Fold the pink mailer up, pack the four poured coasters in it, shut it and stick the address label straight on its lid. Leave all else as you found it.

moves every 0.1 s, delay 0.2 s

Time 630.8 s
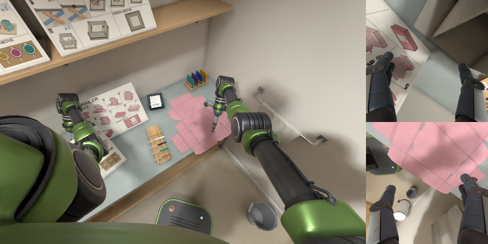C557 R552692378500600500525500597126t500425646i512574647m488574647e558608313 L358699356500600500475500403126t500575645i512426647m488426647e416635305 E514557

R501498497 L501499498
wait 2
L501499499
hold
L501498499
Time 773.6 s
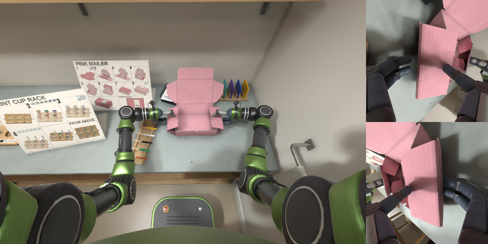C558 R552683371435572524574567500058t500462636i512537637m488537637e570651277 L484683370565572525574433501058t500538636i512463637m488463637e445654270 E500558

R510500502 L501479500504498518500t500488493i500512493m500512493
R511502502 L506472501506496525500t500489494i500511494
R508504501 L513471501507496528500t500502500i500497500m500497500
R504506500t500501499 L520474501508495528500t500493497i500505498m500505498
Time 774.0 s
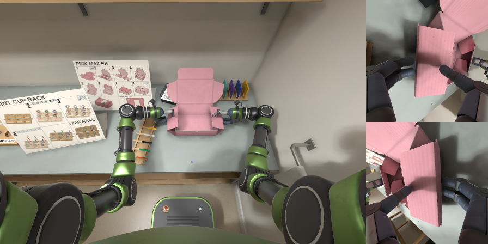C558 R554684372435572524574567501058t500461636i512537637m488537637e572650278 L484679371553580528583444500038t500528630i512473631m488473631e446654269 E500558

R502507500 L527478501510496528500t500496500i500504500m500504500
Rt500504499 L535483502511496528500t500492496i500507497m500507497
L542489502512497527500t500487493i500511496m500511496
Rt500507500 L547498502512497525500t500497499i500502499m500502499
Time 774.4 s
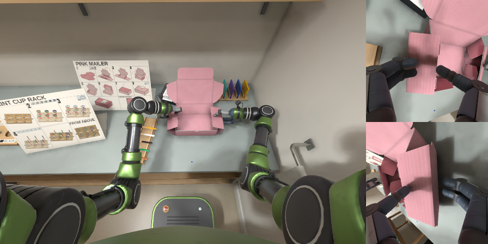C558 R555685372434571524574568501063t500457636i512537637m488537637e572650279 L491673372526589538596472501030t500524629i512477630m488476630e450654269 E500558

R500503499t500509500 L547509501511498522500t500494498i500505499m500505499
Rt500510500 L537520501508499516500t500507505i500496503m500496503
L525527500
Rt500511499 L512523500i500496502
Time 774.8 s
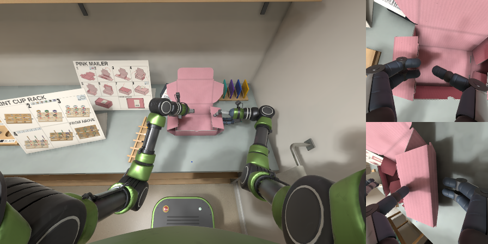C558 R555685372434571524573568501063t500457636i512537637m488537637e572650280 L504674373502587548600497501019t500517626i512481629m488481629e456654269 E500558

Rt500512499
Rt500509499 Lm500498501
Rt500508499 L499506499
hold
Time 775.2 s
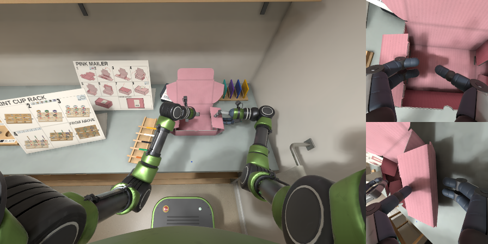C558 R555685372434571524574568501058t500462636i512537637m488537637e572650280 L507679373499586550600501501028t500523630i512478631m488479630e458654269 E500558

Lm500498502
L498503499t500504500i500496500m500493502
L499491499t500513504i500487504m500482506
L498480500t500520515i500480515m500469517
Rt500507499 L493475502501500498500t500515514i500485514m500473516
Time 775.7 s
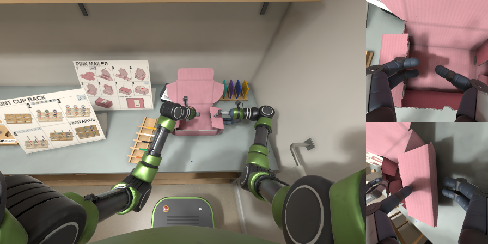C558 R555685372434571524573568501058t500462636i512537637m488537637e572650280 L507679373498587550600501501036t500527630i512474631m488474631e458654269 E500558

L488477505502500499500m500491510
L484484506t500505504i500496504
L481489507502500500500t500503502m500506500
Rt500506499 L480491508
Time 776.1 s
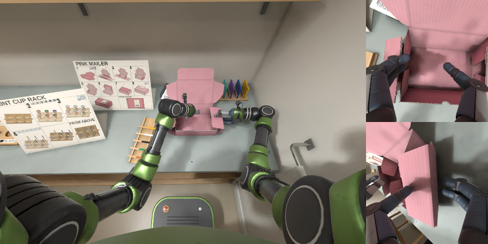C558 R555685372434571524573568501057t500463636i512537637m488537637e572650280 L506672374499586551600500501071t500542644i512459645m488450647e458653270 E500558

L480493508502499500500
L480495509m500501500
L481497509
L481500510501500500500
